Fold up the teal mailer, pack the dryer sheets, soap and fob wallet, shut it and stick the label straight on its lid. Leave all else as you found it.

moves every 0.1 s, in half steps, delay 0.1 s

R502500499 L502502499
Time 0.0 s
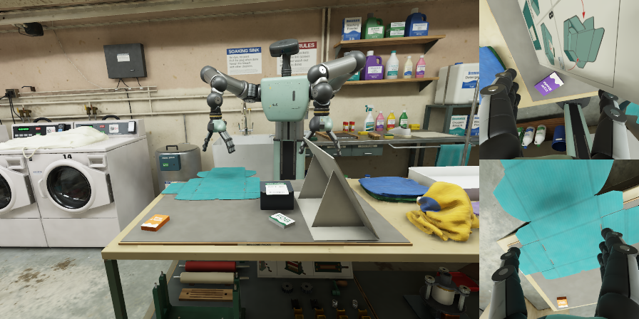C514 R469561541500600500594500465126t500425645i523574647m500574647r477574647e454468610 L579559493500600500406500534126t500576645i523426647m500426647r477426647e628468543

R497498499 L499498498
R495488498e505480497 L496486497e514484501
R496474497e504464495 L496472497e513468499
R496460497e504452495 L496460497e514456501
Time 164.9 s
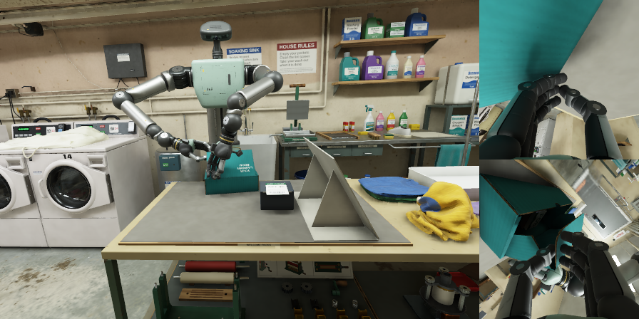C514 R459565529590534473542439567003t500488646i523512648m500509647r477506645e341498583 L469580490463593498541514410000t500509645i523503643m500494647r477498646e538484548

R502502500488542539500t500494499i500506499m500506499r500506500
R502504498486538531500t500491498i500509498m500510498r500511500
R502506496481532523500t500487499i500512499m500513499r500515501e525540489
R502508496475526517500t500481500i500515499m500516499r500519501
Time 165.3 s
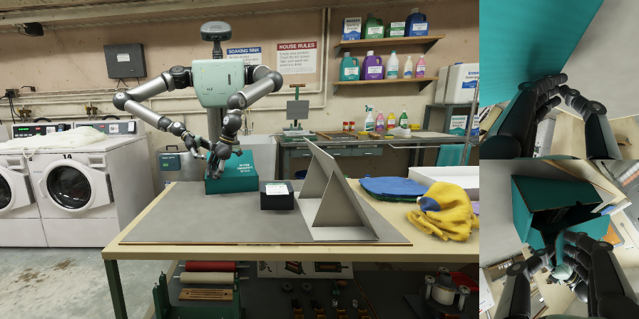C514 R459566528567551446574461554013t500484644i523517646m500516646r477513645e341500584 L469580491463593498541514410000t500509645i523503643m500494647r477498646e538484548

R498510492467518510500t500476500i500517499m500512500r500513500
R495512488464510504500t500474501i500515499r500507500
R497510490462502502500t500492501i500510500m500502501
R499508488462496508500t500502501i500503501
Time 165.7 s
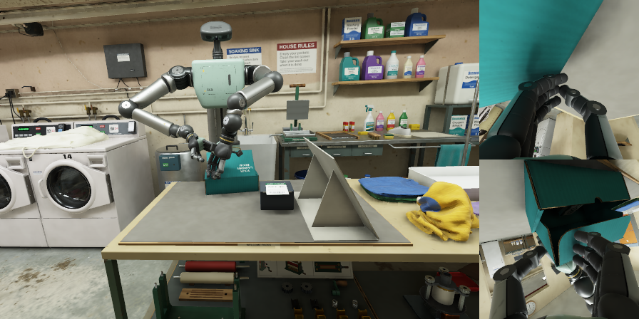C514 R458567526555542428583478550048t500465643i523534645m500531646r477530646e346511585 L469580490463593498541515410000t500509645i523504643m500494647r477498646e538485548

R501500486466484538500t500506502i500495502
R505492484472472567500t500505501i500493501m500496500e498464466
R509488484484464575500i500493501m500494500
R513488485496464572500r500499501
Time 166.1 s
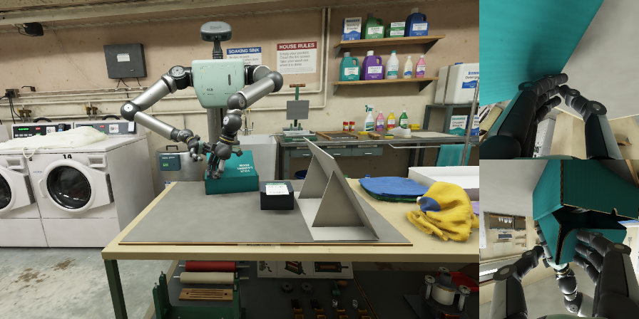C514 R457567524555537425577513563050t500466645i523535646m500534647r477531646e348511583 L469580491463593498541514410000t500509645i523504643m500494647r477498646e538485548

R515488487502466566500i500496500m500495500e507426436
R515490489509468557500i500496500m500495500e526412417
R515496491513472549500e547404404
R515496489518474547500e576398396
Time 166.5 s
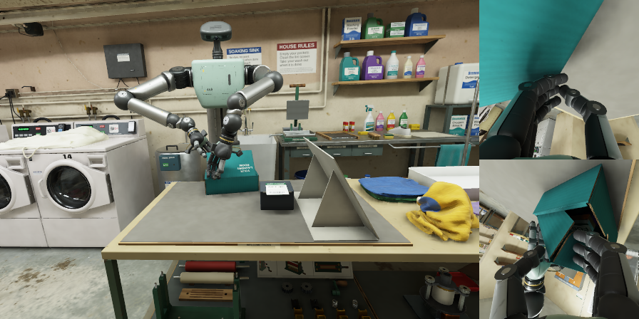C514 R460566522550562439544542579045t500467645i523531647m500531647r477531647e349496570 L469580490463593498541514410000t500509645i523504643m500494647r477498646e538485548

R515498489525474549500m500497499e602398395
R513498489531476550500e611426414
R507498490522486535500
R500498496509498515500m500499500
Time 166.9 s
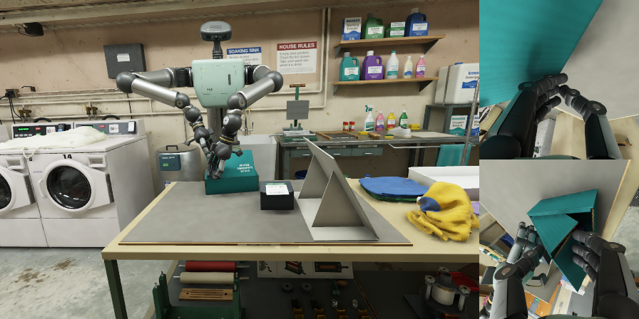C514 R463566520535585461511538592043t500467645i523530647m500529646r477530647e367477551 L469580490463593498541514410000t500509645i523504643m500494647r477498646e538484548

R496498500
Rm500499500r500500499
Rm500499500
hold
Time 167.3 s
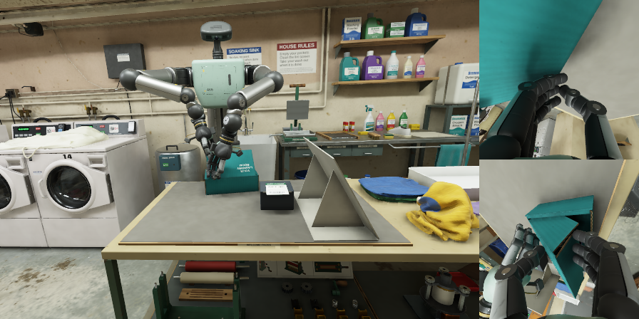C514 R463566520530589465508535593044t500467645i523530647m500530646r477531647e371475548 L469580490463593498541514410000t500509645i523503643m500494647r477498646e538484548

R500500500502500502500i500498499m500499500
R502508496522490509500
R502514492543482516500
R502520500523488511500i500499500m500499500
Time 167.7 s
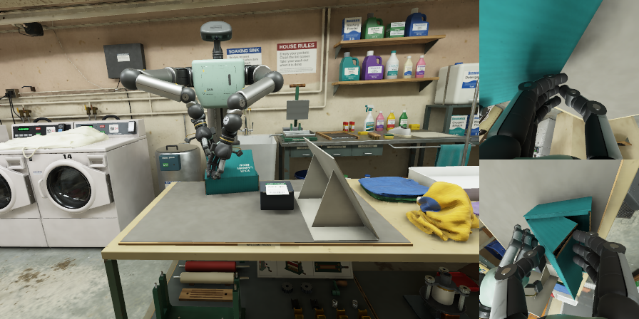C514 R463567520529591471504529596044t500467645i523530646m500530646r477531646e373474547 L469580490463593498541514410000t500509645i523504643m500494647r477498646e538485548

R499530514490496503500t500501500m500499500r500500501
R495538526468502500500r500499501
R495538528464506498500t500502500r500499500
R495526520476506499500t500506499i500497499m500496499r500497499
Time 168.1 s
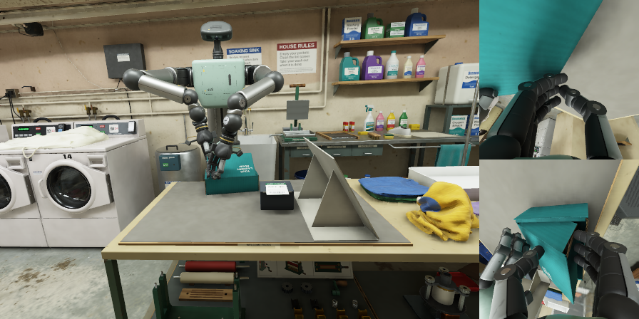C514 R463572522526592471498530595048t500466645i523532647m500532647r477532647e375477546 L469580490463593498541514410000t500509645i523503643m500494647r477498646e538485548

Rt500508498
Rm500497499
R498502504500500500500i500498500r500498500
Rt500508499
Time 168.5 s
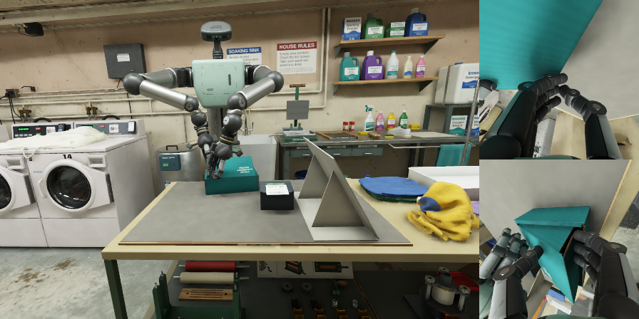C514 R463575523526588461501541591048t500465645i523531646m500531647r477531646e375480547 L469580490463593498541514410000t500509645i523503643m500494647r477498646e538485548

hold
R498502506504500500500
R497502510516492505500
R495502516530486510500
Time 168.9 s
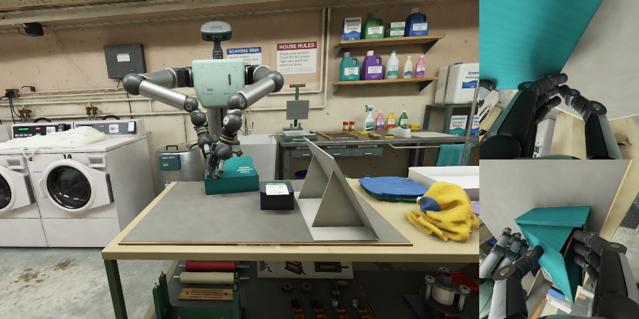C514 R463575523527588461500540591048t500465645i523531647m500531646r477531647e374480548 L469580491463593498541514410000t500509645i523503643m500494647r477498646e538485548

R497504522540486508500e519480489
R497510524540492506500e523488489
R499516524532496504500t500501500i500501500m500501500r500501500
R499520520522500503500i500501500r500501500
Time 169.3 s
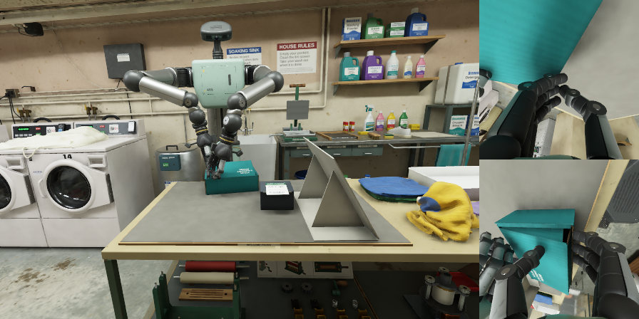C514 R462577527524596486490517598043t500468645i523530646m500529646r477530646e377477546 L469580491463593498541514410000t500509645i523503643m500494647r477498646e538485548

R499522516
R497518510504500500500 L502500506
R494490506 L508482506
R486460501t500502500 L514458507
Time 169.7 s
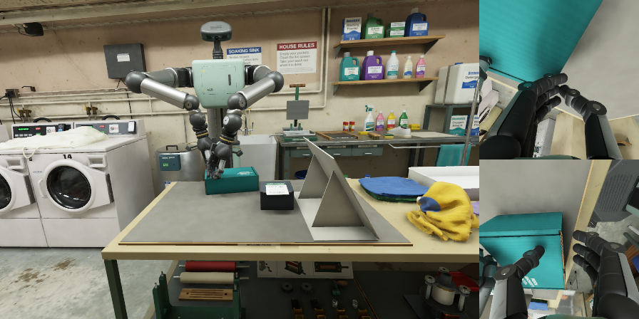C514 R461581530523597495490507599046t500467645i523530646m500530646r477530646e379479545 L469580491463593498541514410000t500509645i523503643m500494647r477498646e538485548

R486440499t500501500 L518440507
R486442501 L518442507
R490464501 L512464505t500497499
R496486502 L506486502
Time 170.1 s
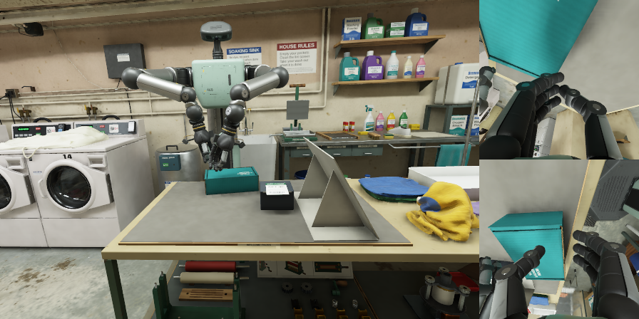C514 R458571530523597495490507599045t500468645i523530646m500530646r477531646e374473547 L472569491463593498541514410000t500509645i523498646m500494647r477498646e545479548

hold
hold
hold
hold
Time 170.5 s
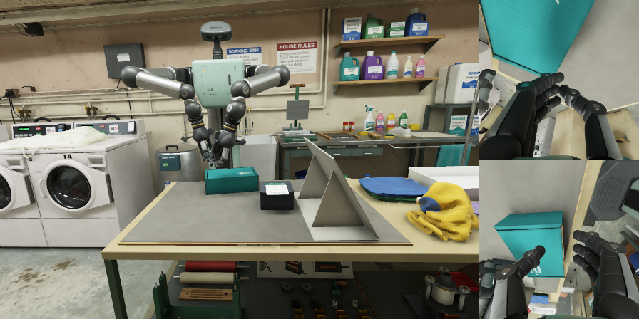C514 R458569530523597496490507599045t500468645i523530646m500530646r477531646e373472547 L473568491463593498541515410000t500508645i523498646m500494647r477498646e545478548

hold
R500498504 L500498506
hold
hold
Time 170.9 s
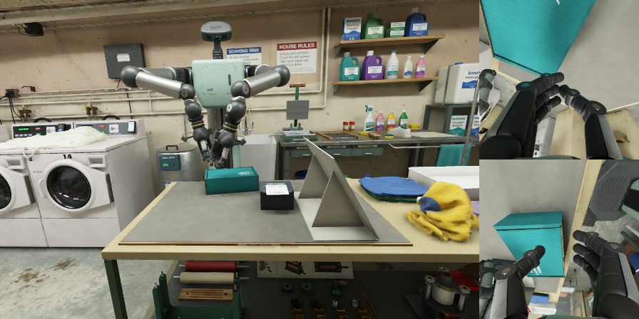C514 R458569530523597496490507599045t500468645i523530646m500530646r477531646e373472547 L473568492463593498541515410000t500508645i523498646m500494647r477498646e546478548

hold
R455476514512530495500t500503500i500497500m500498501r500497500 L534488536502494500500t500499499i500498501m500502499r500499500
R411454525523560489500t500505500i500495500m500496501r500495500e399484557 L568478572504488500500t500505500i500491501m500495500r500492501
R392446532527570487500t500505500e380480580 L582472586506484500500t500512500i500484501m500490499r500484501
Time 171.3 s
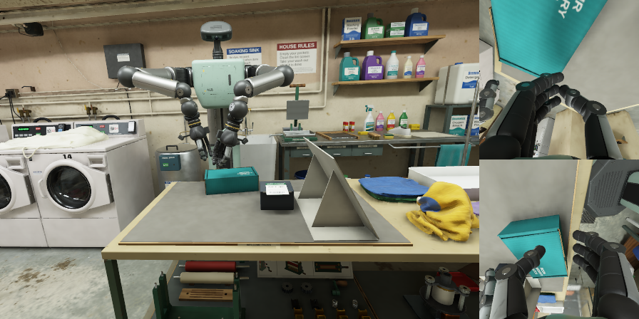C514 R451566531525597498505501600043t500469645i523529646m500530647r477529646e369472549 L478567496463593498544516412000t500509645i523497646m500494647r477497646e550478549

R394444534529570486500t500505500i500495500m500495500r500495500e385486592 L578472586508484500500t500514500i500484500m500490499r500484500e600492545
R392446532529570486500t500505500i500495500m500494500r500495500e392490604 L580474584508486500500i500487500m500488500r500487500e595490553
R400450527527564487500t500505499i500497500m500496499r500497500 L580474580506486502500m500491500e591486557
R441472517516538493500t500501500i500499500m500499500r500499500 L578478580508486500500r500496500e583490562
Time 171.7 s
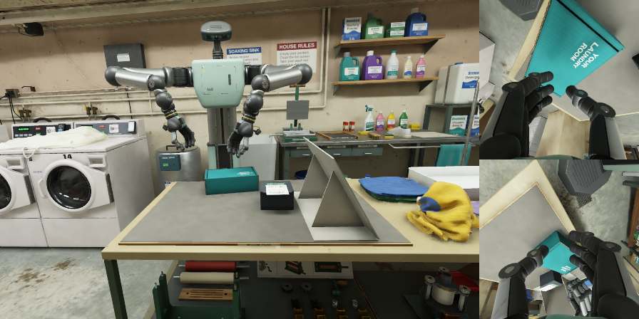C514 R428554538535594501553479582031t500474645i523523646m500524647r477523646e343468570 L495561515463593497554519418021t500521645i523481646m500482647r477481647e575476560

R482490507506514498500t500503500i500499500m500498500r500499500 L580476580508484500500
Rt500508498i500496499m500495499r500496499 L582476580508484500500
Rt500501500i500499500m500499500r500499500 L582476580508486500500
L580474582508486500500
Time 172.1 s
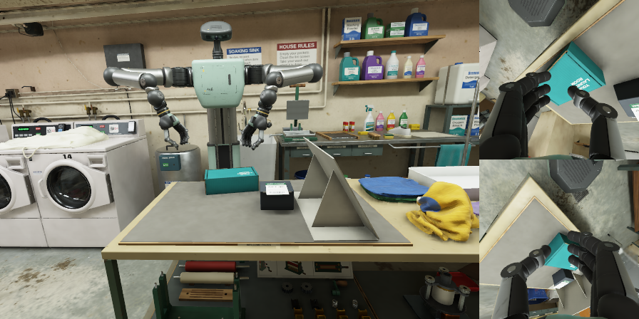C514 R423552539538593502562473574023t500479644i523521646m500520646r477521646e336467579 L512556532463593497563523426027t500523645i523478646m500478646r477478646e593474576

Rt500497501 L570476576506486500500
L543484550504490500500
L515494519
hold
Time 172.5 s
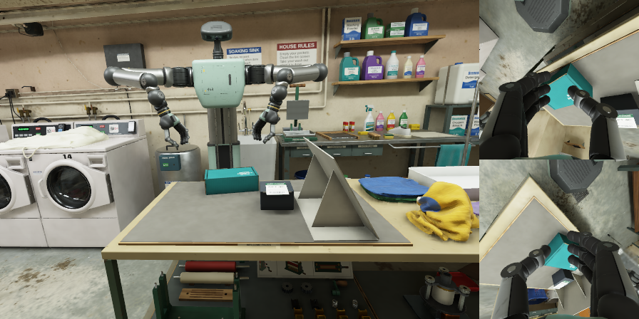C514 R423551540537593502562474574026t500477645i523521646m500522647r477521646e337467579 L524551545462593497569526433028t500523645i523478646m500478646r477478646e605472594

hold
hold
hold
B500498501
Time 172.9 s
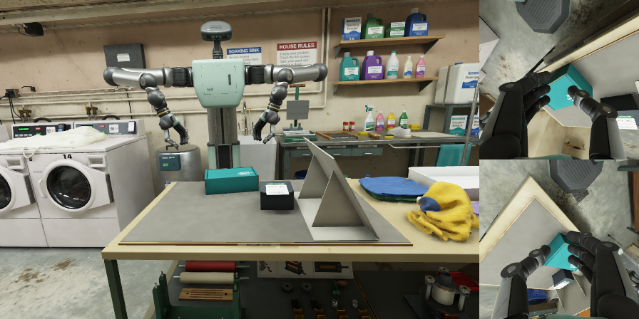C514 R423552539537593502562473574027t500477645i523521646m500522647r477521646e337467579 L524552544463593498569526433028t500523645i523478646m500478646r477478646e605472594

B498493503
B496486506
B495479509
B493471513
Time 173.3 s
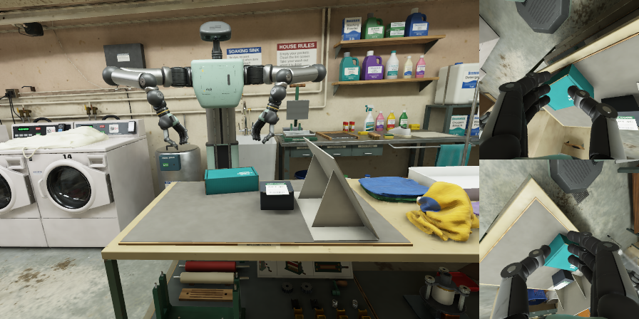C514 R421552540537593503561474575027t500477645i523521646m500522647r477521646e334467578 L522552546462593497570527434028t500523645i523478646m500478646r477478646e603472596

B491464516
B490458518
B489453521
B488446524
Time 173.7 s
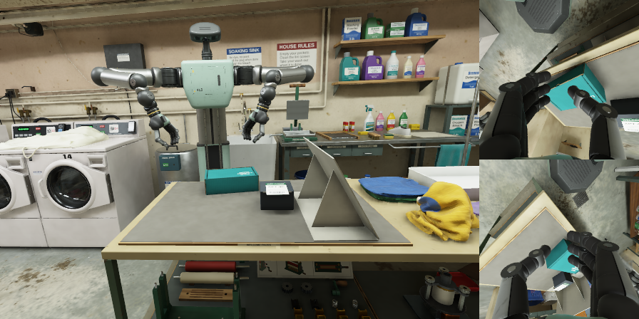C514 R409552541537593504557474578027t500477645i523521646m500522647r477521646e323467575 L510552552463593495573526437028t500523645i523478646m500478646r477478646e590472604

B487442526
B486439527
B485435528
B485433529
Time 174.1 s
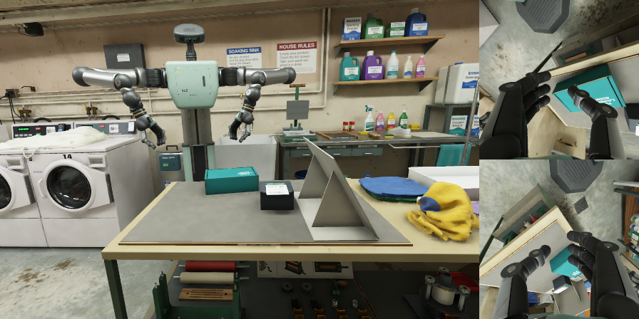C514 R392552540536593507551474582027t500477645i523521646m500522647r477521646e303467568 L491552560463593492578526443028t500523645i523478646m500478646r477478646e568472618

B484432530
B484430531
B485431531
B485431531
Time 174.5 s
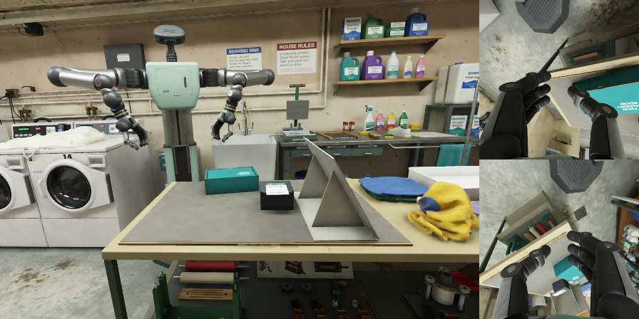C514 R372552538536593511543474586027t500477645i523521646m500522647r477521646e281467558 L468552567464593489583526451028t500523645i523478646m500478646r477478646e540472632

B484432530
B485436528
B486437528
B487442526
